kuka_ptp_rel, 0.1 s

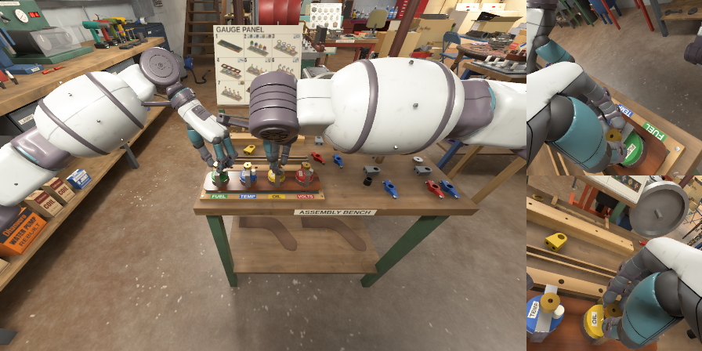R joints 128 35 -90 124 53 -102 105, 685 -39 103, 5 -1 -100, 94 -34 5, 18, tips 21 39 153, 34 78 155, 8 77 154. L joints 104 44 -56 98 112 -92 -62, 687 135 101, -2 -5 -100, 43 90 -5, 18, tips 21 -39 153, 34 -76 154, 9 -79 154. Torso joints 275. Base. Head 0 43. Camera 262 0 449, 73 0 -68, 0 -100 0

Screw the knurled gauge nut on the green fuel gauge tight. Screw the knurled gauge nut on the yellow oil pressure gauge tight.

R: PTP_REL {A1 0.05, A2 0.62, A3 0.13, A4 0.44, A5 -0.23, A6 1.29, A7 -1.73}
R: GRIP(18.1)
R: SET_thumb({thumb_x 1.0, thumb_y -1.0, thumb_z 0.0})
L: PTP_REL {A1 -0.15, A2 0.44, A3 0.20, A4 0.73, A5 -0.44, A6 1.17, A7 1.78}
L: GRIP(18.2)
